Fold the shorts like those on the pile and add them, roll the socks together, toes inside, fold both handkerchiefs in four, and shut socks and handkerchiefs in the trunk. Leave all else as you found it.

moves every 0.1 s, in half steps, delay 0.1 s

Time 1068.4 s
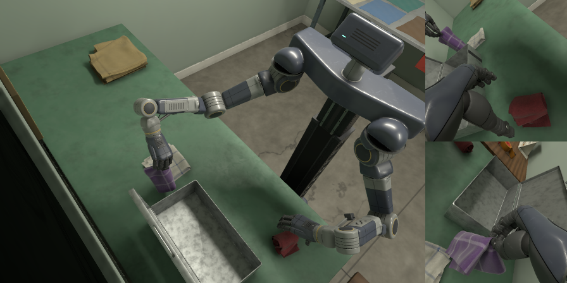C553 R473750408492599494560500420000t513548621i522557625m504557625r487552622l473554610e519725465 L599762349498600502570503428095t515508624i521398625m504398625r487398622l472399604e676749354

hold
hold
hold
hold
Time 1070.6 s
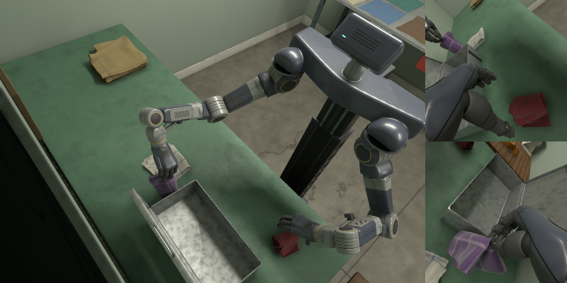C553 R478754400490599497560503420000t513548621i522557625m504557625r487552622l473554610e522728463 L599762349498600502570503428095t515508624i521398625m504398625r487398622l472399604e676749354

R518512481
R517512480502500501500
R517510480500500503500
R518510481500500503500
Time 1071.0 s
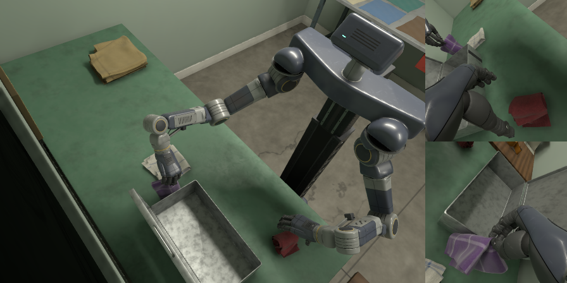C553 R481757396488599498560506420000t513548621i522557625m504557625r487552622l473554610e523731461 L599762349498600502570503428095t515508624i521398625m504398625r487398622l472399604e676749354

R518510481503500503500
R517512480503502503500
R518512478503502503500
R519510480503500503500
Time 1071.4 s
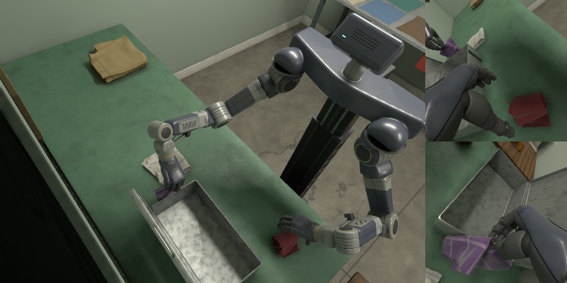C553 R485760391486599500559508420000t513548621i522557625m504557625r487552622l473554610e525732459 L599762349498600502570503428095t515508624i521398625m504398625r487398622l472399604e676749354

R518508481503500503500
R518510481503500503500
R518510481503500503500
R518510481503500503500
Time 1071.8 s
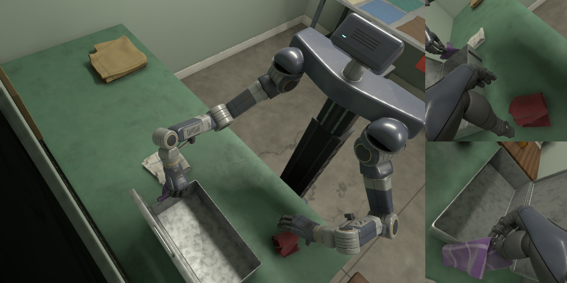C553 R488762387485599503559512420000t513548621i522557625m504557625r487552622l473554610e527733456 L599762349498600502570503428095t515508624i521398625m504398625r487398622l472399604e676749354

R518512478
R517512480503502503500
R518512481
R518512481503500503500
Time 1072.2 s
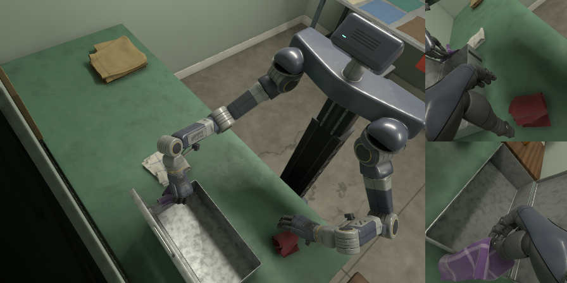C553 R492765382483598506558515420000t513548621i522557625m504557625r487552622l473554610e528734454 L599762349498600502570503428095t515508624i521398625m504398625r487398622l472399604e676749354

R517512483503500503500
R515512482502500504500
R515514482502500504500
R517516483503500503500
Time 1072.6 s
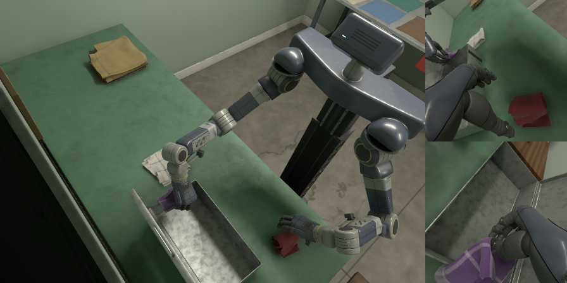C553 R495768377481598508557518420000t513548621i522557625m504557625r487552622l473554610e530735451 L599762349498600502570503428095t515508624i521398625m504398625r487398622l472399604e676749354

R517516483503500503500
R514516483503500503500
R516516484503500503500
R514516486
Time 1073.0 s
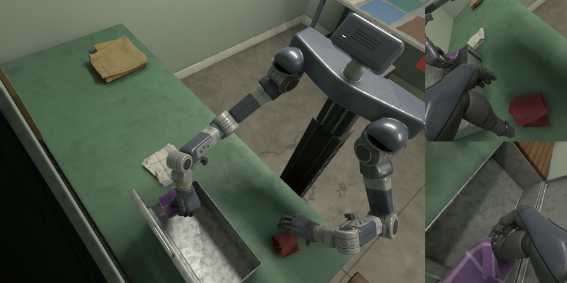C553 R498772373479597511557521421000t513548621i522557625m504557625r487552622l473554610e532735448 L599762349498600502570503428095t515508624i521398625m504398625r487398622l472399604e676749354

R510510491
hold
R500498503502500501500
hold
